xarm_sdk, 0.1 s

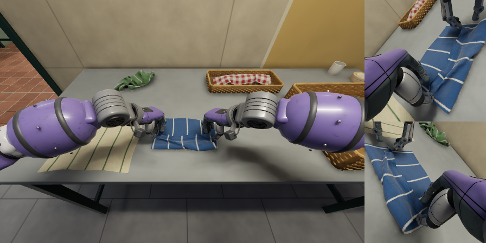R 490 -107 38, 0 0 -100, 82 57 0, 26, tips 15 26 124, 21 67 125, 4 67 125, -12 68 122. L 496 95 39, 0 0 -100, -83 56 0, 26, tips 15 -26 124, 21 -67 125, 4 -67 125, -12 -68 121. Base. Head 0 49. Camera 179 0 460, 66 0 -75, 0 -100 0
right.set_servo_cartesian([490.1, -107.2, 38.1, 179.9, 0.2, 124.5])
right.set_gripper_position(231)
right.move_thumb(15.4, 26.1, 124.2)
right.move_index(21.1, 67.1, 125.3)
right.move_middle(3.8, 67.4, 125.3)
right.move_ring(-12.4, 67.8, 121.8)
left.set_servo_cartesian([495.9, 94.8, 39.2, -179.8, 0.1, -124.3])
left.set_gripper_position(232)
left.move_thumb(15.3, -26.1, 124.3)
left.move_index(21.0, -67.0, 125.4)
left.move_middle(4.1, -67.4, 125.4)
left.move_ring(-12.2, -68.2, 121.3)
base.move(0.0, 0.0, 0.0)
head.move(0.0, 48.7)

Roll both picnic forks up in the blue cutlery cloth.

right.set_servo_cartesian([493.2, -108.8, 47.4, 179.9, 0.1, 124.5])
right.set_gripper_position(236)
right.move_thumb(15.2, 25.9, 124.6)
right.move_index(21.1, 67.3, 125.5)
right.move_middle(3.8, 67.0, 125.6)
right.move_ring(-12.4, 67.9, 121.7)
left.set_servo_cartesian([499.0, 96.4, 48.0, -179.8, 0.0, -124.3])
left.move_thumb(15.3, -26.2, 124.3)
left.move_index(21.0, -67.8, 125.4)
left.move_ring(-12.2, -68.3, 121.2)
base.move(0.1, 0.1, 0.0)
